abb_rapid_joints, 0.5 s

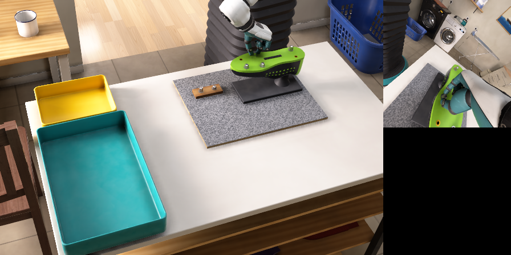R joints 48 27 61 59 -111 -82, 532 -359 1011, 0 1 -100, 12 99 1, 3, tips 15 33 124, 16 59 126, 6 44 74, -10 40 66, -21 39 60. Torso joints 442. Base. Camera 1707 -1240 2097, -62 34 -71, 45 89 4
MoveAbsJ [47.9,27.4,61.5,59.4,-111.1,-81.8], vmax, fine, tool0;
g_MoveTo 3.0;
Set_thumb [14.7,33.2,124.3];
Set_index [15.6,58.9,125.7];
Set_middle [6.1,43.5,74.3];
Set_ring [-9.5,39.9,66.4];
Set_little [-21.4,39.3,59.8];
Set_torso [442.5];
Set_base [0.0,0.0,0.0];

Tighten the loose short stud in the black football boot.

MoveAbsJ [27.7,32.6,91.7,53.2,-87.5,-30.1], vmax, fine, tool0;
g_MoveTo 0.0;
Set_thumb [15.9,44.2,120.4];
Set_index [17.8,47.7,120.9];
Set_middle [6.3,43.7,70.4];
Set_ring [-9.5,40.0,62.7];
Set_little [-20.4,39.9,56.1];
